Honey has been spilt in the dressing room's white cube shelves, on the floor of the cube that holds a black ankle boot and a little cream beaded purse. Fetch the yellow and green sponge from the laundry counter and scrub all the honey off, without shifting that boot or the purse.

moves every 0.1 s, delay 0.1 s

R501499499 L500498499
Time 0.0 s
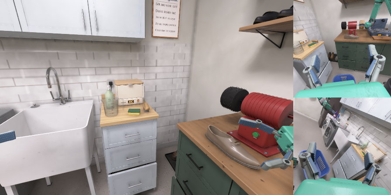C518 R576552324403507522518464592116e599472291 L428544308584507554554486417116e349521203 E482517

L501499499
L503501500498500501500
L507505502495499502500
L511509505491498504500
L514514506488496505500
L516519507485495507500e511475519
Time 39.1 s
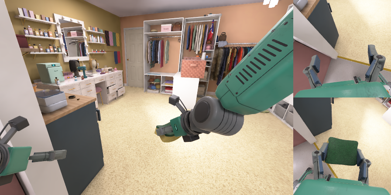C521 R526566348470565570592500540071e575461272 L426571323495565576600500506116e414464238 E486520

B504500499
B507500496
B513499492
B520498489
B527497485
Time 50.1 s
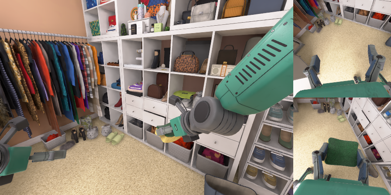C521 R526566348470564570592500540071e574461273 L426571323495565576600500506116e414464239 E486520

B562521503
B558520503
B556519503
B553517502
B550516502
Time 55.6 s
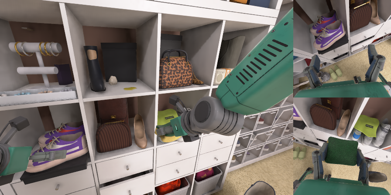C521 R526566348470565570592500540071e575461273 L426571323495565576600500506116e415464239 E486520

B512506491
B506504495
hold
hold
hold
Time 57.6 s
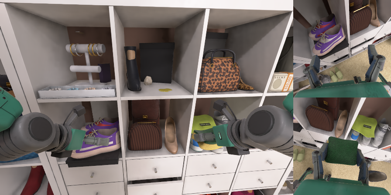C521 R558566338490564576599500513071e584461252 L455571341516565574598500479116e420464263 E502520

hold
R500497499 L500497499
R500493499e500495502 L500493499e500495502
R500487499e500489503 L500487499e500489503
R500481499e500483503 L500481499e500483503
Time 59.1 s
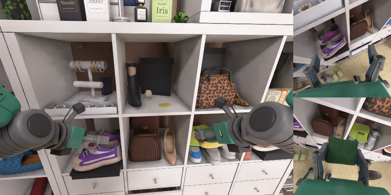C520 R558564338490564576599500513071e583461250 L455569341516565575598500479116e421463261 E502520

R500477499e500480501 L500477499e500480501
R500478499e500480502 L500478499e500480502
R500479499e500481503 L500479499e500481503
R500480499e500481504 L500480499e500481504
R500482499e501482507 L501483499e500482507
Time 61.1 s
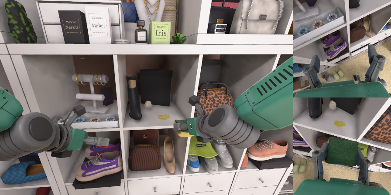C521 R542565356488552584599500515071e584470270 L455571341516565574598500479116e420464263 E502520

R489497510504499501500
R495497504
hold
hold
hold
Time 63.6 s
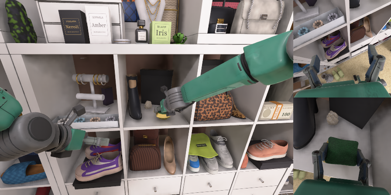C521 R527572402488561578599500515071e573496296 L455571341516565574598500479116e421464262 E502520

R499512512500500500500e495522512
R500510507e496517509
R500506503e497512506
R501503501e499508504
Re500506503
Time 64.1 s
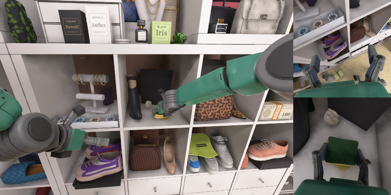C521 R525578409488561578599500515071e569505300 L455571341516565574598500479116e421464262 E502520

hold
hold
hold
R501499498
hold
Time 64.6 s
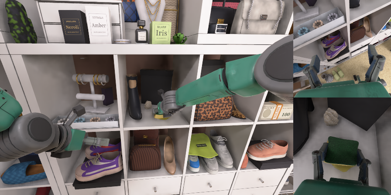C521 R526578409488561578599500515071e569505301 L455571341516565574598500479116e420464262 E502520

hold
R501500498
R501502498500499500500
R501503498
R501502500
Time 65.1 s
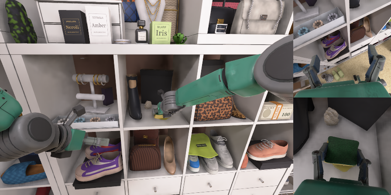C521 R525579409488561578599500516071e569505301 L455571341516565574598500479116e420464263 E502520

R500502502
R499502502
R497502497
R497502492
R501501491
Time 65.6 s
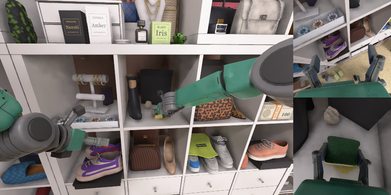C521 R525580410487561578599500516072e569507302 L455571341516565574598500479116e420464263 E502520

R506501493
R509501498
R508502504
R502502506
R497502504
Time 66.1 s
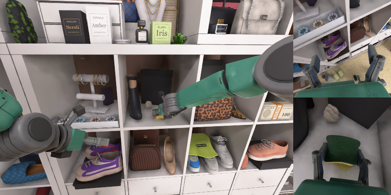C521 R526581409487561578599500516072e570506301 L455571341516565575598500479116e421464263 E502520

R494502498
R495502493
R500502491
R506502492
R508502498
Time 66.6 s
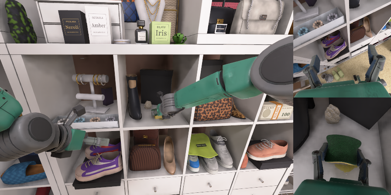C521 R525581408487561578599500516071e568506301 L455571341516565574598500479116e420464263 E502520

R507502503
R502502505
R497502504
R495502499
R496503493
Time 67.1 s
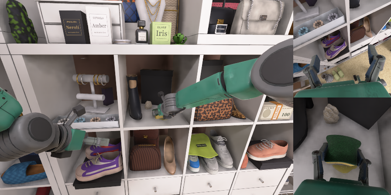C521 R525581410487561578599500516072e569507302 L455571341516565575598500479116e421464263 E502520

R501503491
R504502492
R504502496
R502503500
R501503501
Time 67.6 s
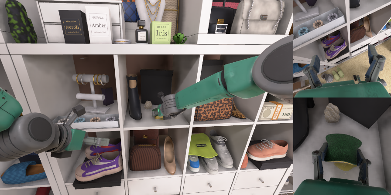C521 R525581408487561578599500516071e569506301 L455571341516565574598500479116e421464263 E502520

hold
hold
hold
hold
R503494500
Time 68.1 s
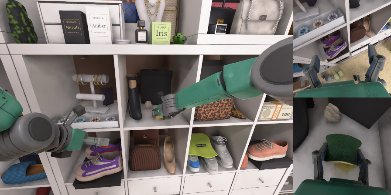C521 R525581409487561578599500516071e569506302 L455571341516565575598500479116e420464263 E502520

R506490501499501500500
R512491502
R517495501
R519497500500500500500
R519499500
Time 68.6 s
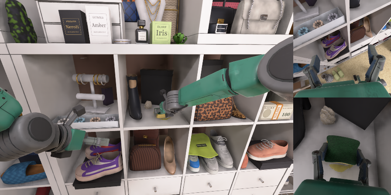C521 R529579410488562578599500515071e572505301 L455571341516565574598500479116e421464262 E502520

R512506500
R506511500
R502509501
R501505503
R498504500
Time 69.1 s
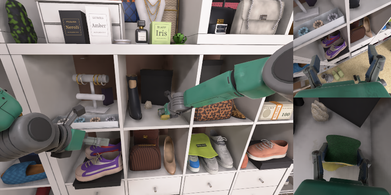C521 R534581411488562578599500515072e575507302 L455571341516565575598500479116e421464263 E502520

R497504495
R500503492e496497498
R504503491e499497498
R507503496e502502501
R508503502e502507504
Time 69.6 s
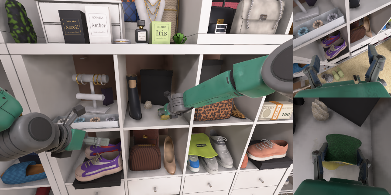C521 R534581410488562578599500515072e574505301 L455571341516565574598500479116e421464262 E502520

R503503505
R498503505
R494503500
R494503495
R498503492
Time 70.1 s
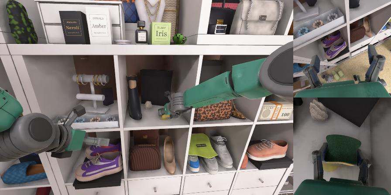C520 R534581412488562578599500515071e573507302 L455571341516565575598500479116e420464263 E502520

R503503491
R506503495
R506503500
R502503504
R498503505
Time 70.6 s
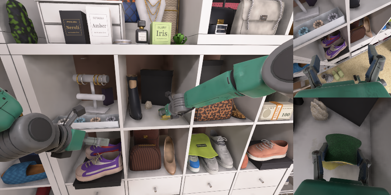C520 R535581411488562578599500515072e574506302 L455571341516565575598500479116e421464263 E502520

R498503500e495506502
R500502496e495500500
R500496494e498497499
R500490493e501494497
R501491486e499489494
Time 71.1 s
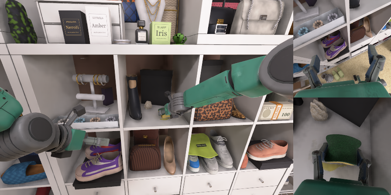C521 R535581411488562578599500515071e572505301 L455571341516565574598500479116e421464263 E502520

R502495479e498485492
R502504482e499494497
R502510492
R501510501
R500505503
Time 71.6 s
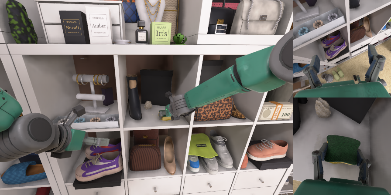C521 R535581405488562578599500515072e573500299 L455571341516565575598500479116e420464263 E502520

R497503499
R496503495
R500503492
R505503492
R507502497
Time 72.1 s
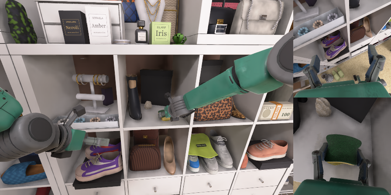C521 R534581404488562578599500515071e573501299 L455571341516565574598500479116e420464263 E502520

R507502502
R503503505
R498503505e485506502
R494503500
R494503495
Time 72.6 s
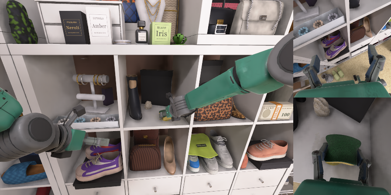C520 R535581406488562578599500515072e572501299 L455571341516565575598500479116e420464263 E502520

R499503492
R504503491
R507502495
R507502501
R503503505
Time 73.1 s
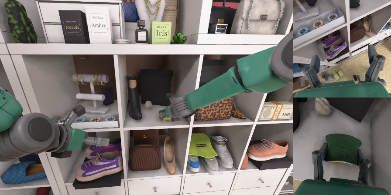C521 R535581404488561578599500515071e573500298 L455571341516565574598500479116e421464263 E502520

R498503505
R498503500e489503501
R499501496
R499496496
R497490496
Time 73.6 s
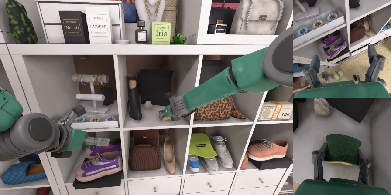C521 R535581405488562578599500515071e570500298 L455571341516565574598500479116e420464263 E502520

R491490496
R486494495
R483498495
R484500496
R490506496
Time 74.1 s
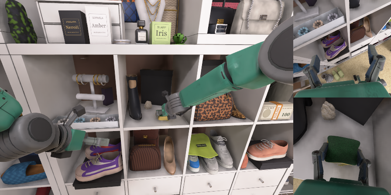C521 R529579404488562577599500515071e565498296 L455571341516565574598500479116e420464263 E502520

R496511497
R499509501
R499505503
R497503499e503508505
R496503495e506505503
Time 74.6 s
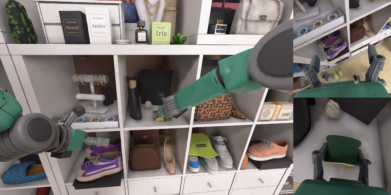C520 R526581405488562578599500515072e563501298 L455571341516565575598500479116e420464263 E502520

R497503495
hold
hold
hold
R502502494
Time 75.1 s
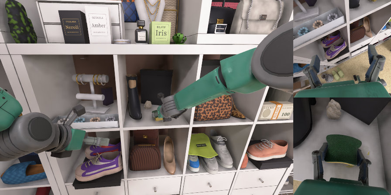C521 R525581404489562578599500515072e564501298 L455571341516565575598500479116e420464263 E502520

R506502492
R508502497
R508502502
R504502505
R498503505
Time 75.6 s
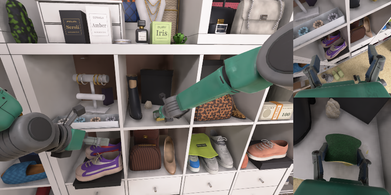C521 R527581403488562578599500515071e567500298 L455571341516565575598500479116e421464263 E502520

R495502500
R495502495
R499502492
R504502491e501498499
R507502495e501500501
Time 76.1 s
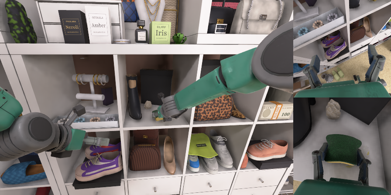C521 R525581403488562578599500515071e565500298 L455571341516565574598500479116e420464263 E502520

R508502501e499504503
R504502505
R499503505
R498503500
R501502495
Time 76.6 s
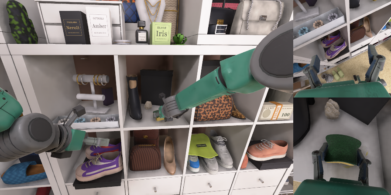C520 R526582405488562578599500515071e564501298 L455571341516565575598500479116e421464263 E502520

R504502491499499500500e502498499
R509502489e506497499
R518502493500500500500e511499501
R527502498500502500500
R529502506499503500500
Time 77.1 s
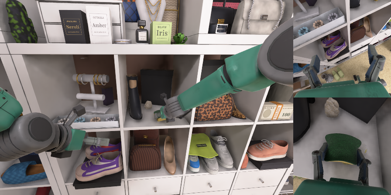C521 R529581402488562578599500516071e567499297 L455571341517565574598500479116e421464263 E502520

R524503513499503500500
R513503518e494515508
R502503520e499521512
R491503519500499500500
R482503514500497500500
